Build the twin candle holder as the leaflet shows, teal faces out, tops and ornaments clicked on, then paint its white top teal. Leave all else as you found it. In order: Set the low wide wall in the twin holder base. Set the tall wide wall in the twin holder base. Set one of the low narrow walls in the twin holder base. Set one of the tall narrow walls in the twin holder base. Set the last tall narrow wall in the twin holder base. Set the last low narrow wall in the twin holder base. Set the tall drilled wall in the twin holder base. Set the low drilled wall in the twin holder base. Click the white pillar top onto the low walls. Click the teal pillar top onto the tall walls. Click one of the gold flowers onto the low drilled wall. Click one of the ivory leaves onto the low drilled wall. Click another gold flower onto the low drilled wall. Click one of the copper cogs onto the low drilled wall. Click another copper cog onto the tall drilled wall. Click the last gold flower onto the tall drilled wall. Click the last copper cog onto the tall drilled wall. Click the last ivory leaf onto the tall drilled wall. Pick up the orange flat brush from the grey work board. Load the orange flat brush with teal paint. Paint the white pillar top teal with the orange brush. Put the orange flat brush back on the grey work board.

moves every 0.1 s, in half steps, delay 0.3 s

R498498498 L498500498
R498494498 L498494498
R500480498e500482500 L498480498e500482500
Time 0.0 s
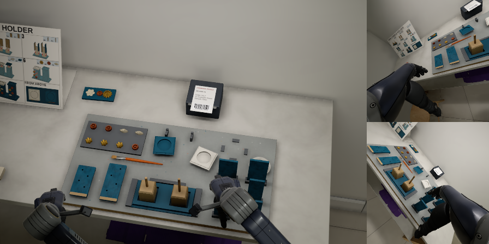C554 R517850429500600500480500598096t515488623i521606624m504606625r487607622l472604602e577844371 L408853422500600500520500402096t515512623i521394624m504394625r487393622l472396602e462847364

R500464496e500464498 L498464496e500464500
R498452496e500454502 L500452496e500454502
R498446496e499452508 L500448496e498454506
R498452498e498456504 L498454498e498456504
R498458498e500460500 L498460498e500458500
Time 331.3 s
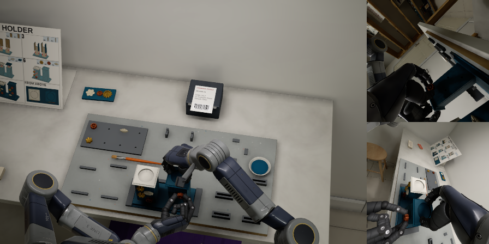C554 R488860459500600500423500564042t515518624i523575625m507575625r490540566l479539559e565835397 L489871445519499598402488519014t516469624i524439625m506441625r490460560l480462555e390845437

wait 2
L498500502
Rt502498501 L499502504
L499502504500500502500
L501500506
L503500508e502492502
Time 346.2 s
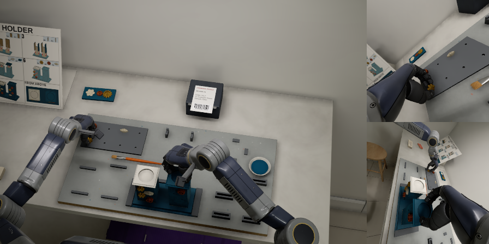C554 R488860460500600500423500564042t515518624i523575625m507576625r490540566l479539559e565835397 L409897517500600500482500402014t515469625i524440626m506440626r491460560l479460554e366855424

Ri501500501
Ri501500500 Lt501491498l501501501
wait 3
Rm500499500
Rt504499500
hold
hold
L500490498e496488503
Rm501499500 L500476498
L500470498l500501501
L502474500
L502484500
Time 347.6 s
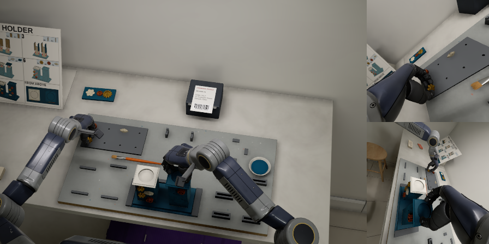C554 R488860460500600500423500564043t515518624i524576625m506575625r490540566l479539559e565835397 L409896517500600500483500402014t515469625i524440626m506440625r491460559l480462555e365854424

hold
Ri499499500
hold
Rm500499500
hold
L501498496
L499494484505506505500
Rt503500501 L496488468510512510500
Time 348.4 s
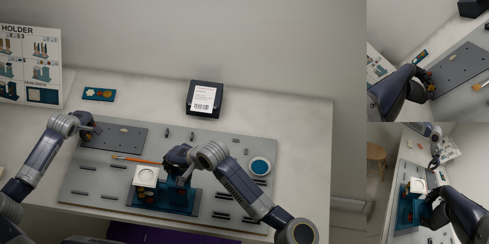C554 R488860460500600500423500564042t515518624i523575625m507575625r490540566l479539559e565835397 L409891517500600500483500402014t515470625i524440626m506441625r491460559l479463556e365852425

Rm499499501 L497482452513518516500
L499480439516524519500
L502482433516526521500e458502461
L506484432516524521500e460498461
Rm500499500 L510486431516524521500
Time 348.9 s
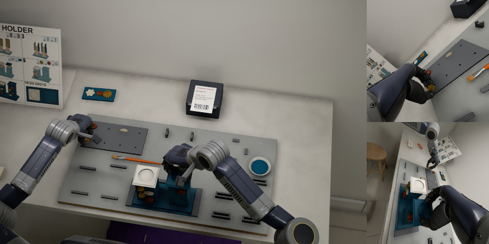C554 R488860460500600500423500564042t515518624i523575625m507575625r490540566l479539559e565835397 L408889511493600507474505403014t515470625i524440626m506441625r491460559l479463556e360854420

L514488430516526521500
L518490432516526521500
L520492433516524521500
L523492435517524523500e479498473
L526492434518526521500e483492477
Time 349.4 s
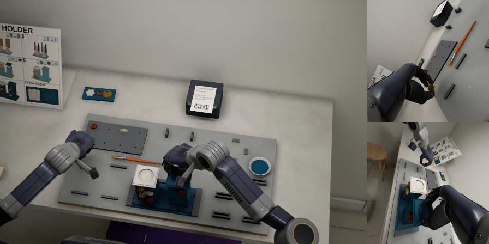C554 R488860460500600500423500564042t515519625i523575625m506575625r490540566l479539559e565835397 L410884493477593527450512414014t515470625i524440626m506441625r491460559l479463556e349855408

Rt504499500 L531494435518526521500
L533496437516524521500
L535496439516524521500
Ri501501500 L538496442516524521500
L540496444516524521500
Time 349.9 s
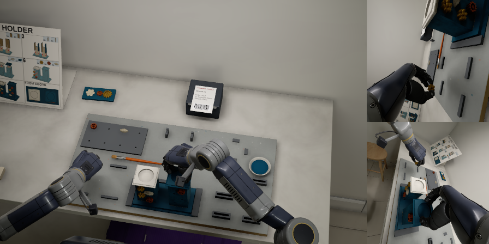C554 R488860460500600500423500564042t515519625i523575625m506575625r490540566l479539559e565835397 L416882476468581549429513431014t515470625i524440626m506441625r491460559l479463556e344855400

L545496447518526523500
Rm500499500 L547498449518526523500e516494530
L550500452516524521500
L553500458516524521500
L556500461516526521500
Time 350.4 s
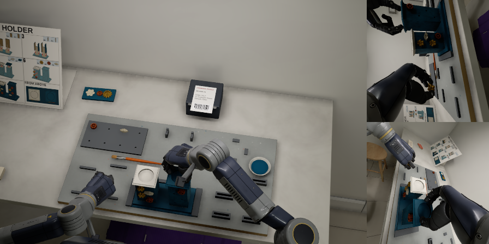C554 R488860460500600500423500564042t515518624i524575625m506575625r490540566l479539559e565835397 L427880461466564569412506452014t515470625i524440626m506441625r491460559l479463556e345856401

L559500465518526521500
Ri500500501 L559500469518524521500
L560502473516524521500
L561502477516524521500
Ri499500500 L561500480518526521500e564486547
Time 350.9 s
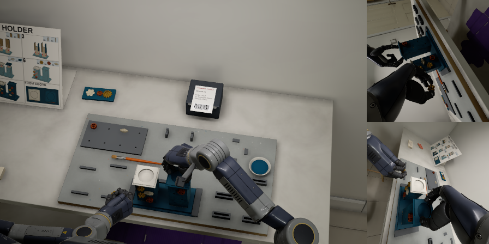C554 R488860460500600500423500564042t515518624i524575625m506575625r490540566l479539559e565835397 L442879451474545586404493474014t515470625i524440626m506441625r491460559l479463556e354856414

Rm500501500 L562500484518526521500
L563502488518526521500
L563502490518526521500
L564502494518526521500
L562502497516524521500
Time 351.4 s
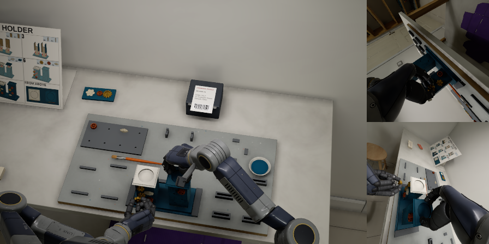C554 R488860460500600500423499564042t515519624i524576626m506574625r490540566l479539559e565835397 L459878445488525596403475495014t515470625i524440626m506441625r491460559l479463556e371854428

L559502499516524521500
L553502502515522517500e542468519
L540500505510516512500
L524500508506510509500
L512500510503506504500
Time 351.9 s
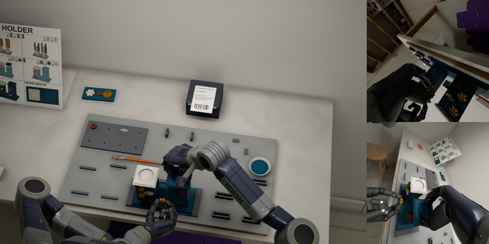C554 R488860459500600500423500564042t515519624i524576626m506575625r490540566l479539559e565835397 L477878444508508599411455511014t515470625i524440626m506441625r491460559l479463556e386849436

Ri499499500 L505500513
Rt504498501 L500500510
hold
Ri500498500
hold
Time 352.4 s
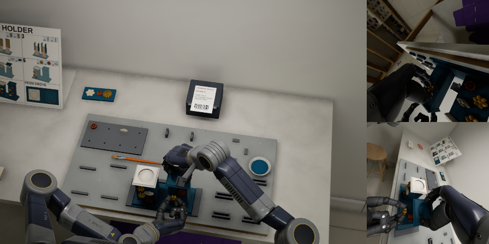C554 R488860459500600500423500564042t515519624i524576626m506575625r490540566l479539559e565835397 L484878447516503599416448516014t515470625i524440626m506441625r491460559l479463556e390844438

Rt505498501
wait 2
L500500500504498499500
L498502502506496497500
L499502504
Rt504497500 L501500506
L501500508
